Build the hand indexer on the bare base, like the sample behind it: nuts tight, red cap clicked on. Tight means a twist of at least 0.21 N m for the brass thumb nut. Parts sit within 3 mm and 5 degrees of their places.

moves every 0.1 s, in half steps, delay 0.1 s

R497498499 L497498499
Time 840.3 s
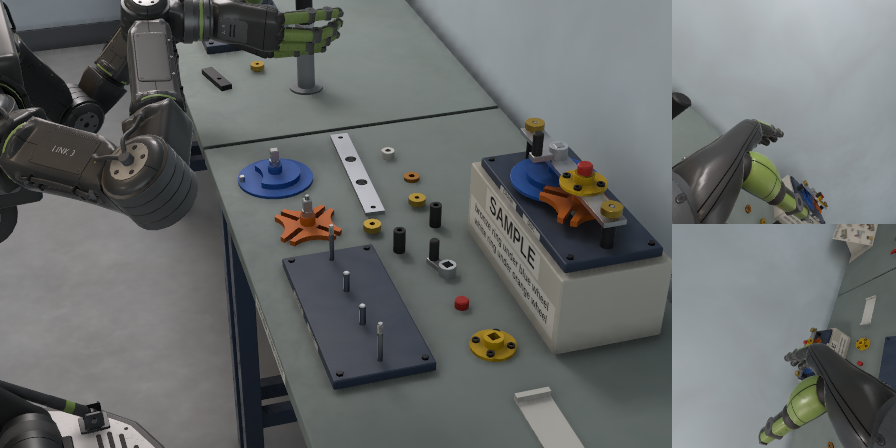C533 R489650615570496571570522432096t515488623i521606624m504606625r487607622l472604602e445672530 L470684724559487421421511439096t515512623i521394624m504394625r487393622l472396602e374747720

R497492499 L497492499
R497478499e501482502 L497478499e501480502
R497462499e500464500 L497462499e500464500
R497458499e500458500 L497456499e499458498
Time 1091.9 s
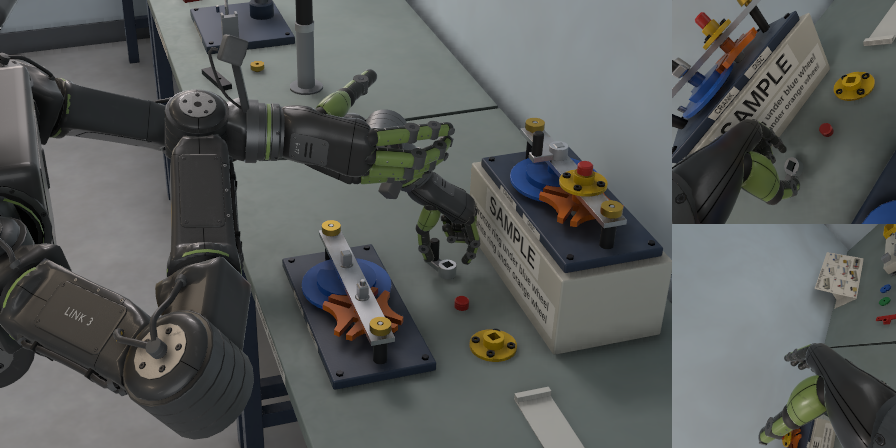C533 R519640515576496565565522427096t515488623i521606624m504606625r487607622l472604602e467663433 L542755605500600501401500513026t515482625i515425625m506456574r490460566l479461560e444709625

hold
hold
Lt500496500i500503500
Lt500494500i500504500
Li500504500
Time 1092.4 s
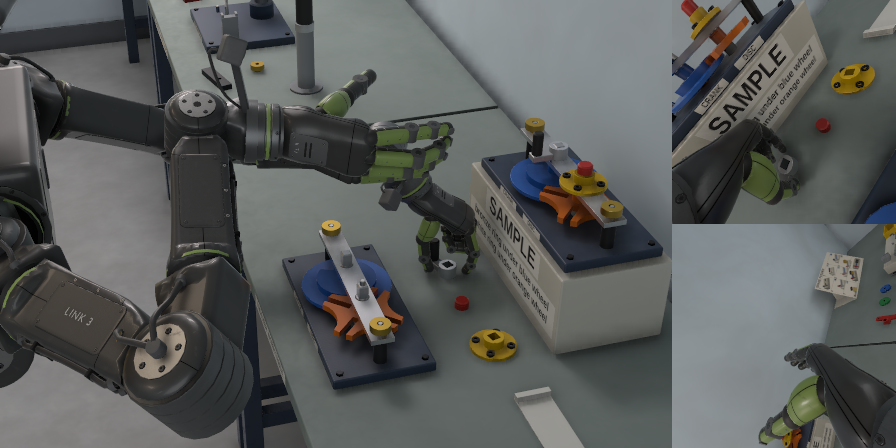C533 R519640515576496565565522427096t515488623i521606624m504606625r487607622l472604602e467663433 L543757605501600501401500513024t515480625i515426625m506456574r490460566l479461560e444709625

Lt500495500i500504500
Lt500496500i500504500
Lt500495500i500504500
Lt500495500i500504500
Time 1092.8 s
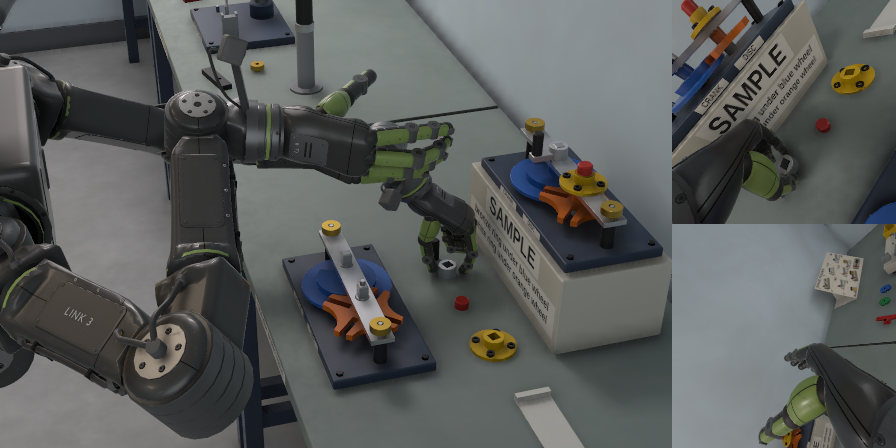C533 R519640515576496565565522427096t515488623i521606624m504606625r487607622l472604602e467663433 L543757605501600501401500513016t515474625i515431625m506456574r490460566l479461560e444709625

Lt500495500i500504500
Lt500498499i500502499
Lt500490497i501510497m500500498r500500498l500500499
Lt501482494i502518495m500500497r500500497l501500497
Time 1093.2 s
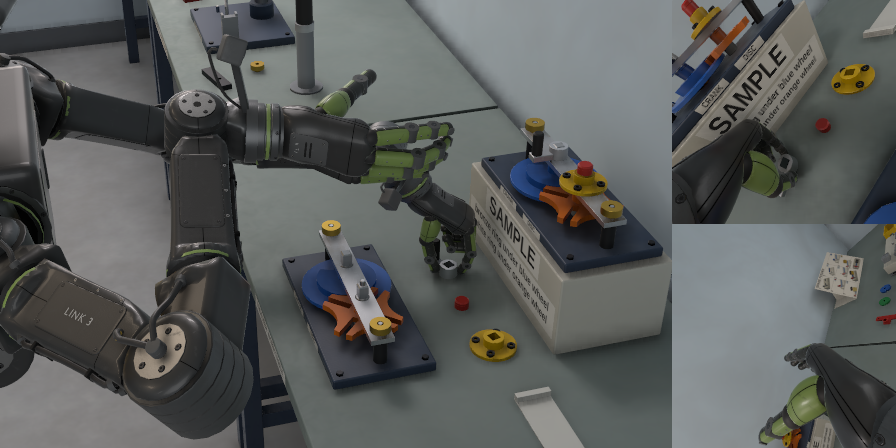C533 R519640515576496565565522427096t515488623i521606624m504606625r487607622l472604602e467663433 L542757605501600501401500513013t515472625i515432626m506456574r490460566l479461560e444709625

Lt502479493i503520494m500500497r500500497
Lt502479493i503520494m500500497r500500497l501499497
Lm500500497r500500497l501500498
Lm500500497r500500497l500500498
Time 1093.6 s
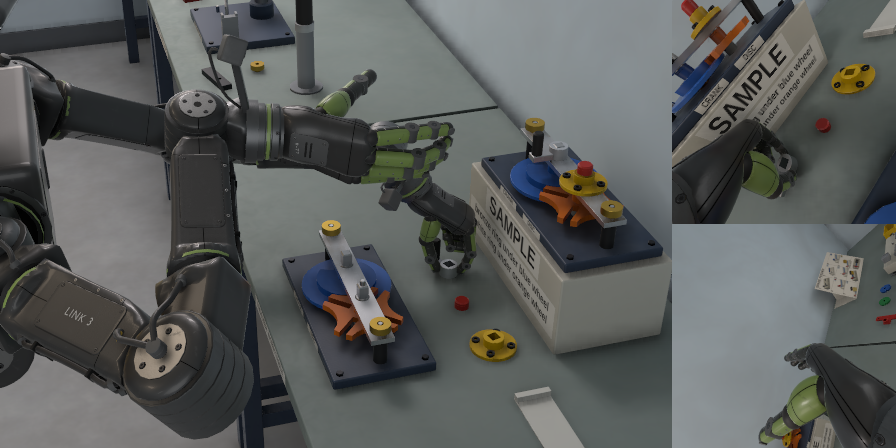C533 R519640515576496565565522427096t515488623i521606624m504606625r487607622l472604602e467663433 L543757605501600501401500513010t515470624i516434625m506456570r490460562l479460556e444709625

Lm500500497r500500497l500500498
hold
Lm500500497r500499497l500499498
L491480508500496500500
L485458517500490500500m500500497r500499498l500499498e494486526
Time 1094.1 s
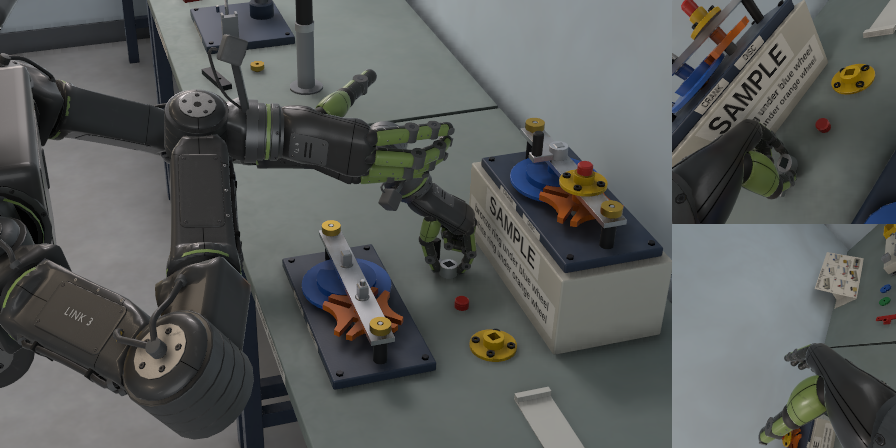C533 R519640515576496565565522427096t515488623i521606624m504606625r487607622l472604602e467663433 L542757605500600501401500513010t515470624i516434625m506456566r490460558l479460553e443709626

L477446533500482500500
L465448548500474500500
L457454558500470500500m500499499r500499499l500499499
L454456563500470500500
